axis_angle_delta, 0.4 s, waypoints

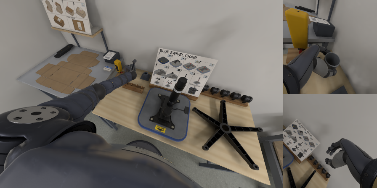R 510 -385 533, 32 11 -94, 88 32 34, 17, tips 15 31 124, 23 62 125, 6 63 125, -10 40 66, -21 39 60. L 751 361 103, 81 -9 -58, -11 -99 0, 53, tips 15 -13 124, 24 -80 125, 7 -81 125, -10 -40 60, -21 -39 54. Base. Head 21 57. Camera 116 25 728, 51 20 -84, 36 -93 0

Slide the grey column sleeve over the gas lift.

right position: 0.0 -0.1 0.0; rotation: -0.22 0.97 -0.04 0.1; gripper: 1.7; thumb: 0.0 0.0 0.0; index: 0.0 -0.1 0.0; middle: 0.0 0.0 0.0; ring: 0.0 0.0 0.0; little: 0.0 0.0 0.0
left position: -0.3 -0.4 3.2; rotation: -0.16 -0.08 -0.98 0.2; gripper: 3.8; thumb: 0.1 -1.8 -0.2; index: -0.1 0.9 -0.1; middle: 0.0 0.8 -0.2; ring: 0.0 -0.1 -0.3; little: 0.0 -0.1 -0.2
base: 0.0 0.0 0.0
head: -0.2 -0.1
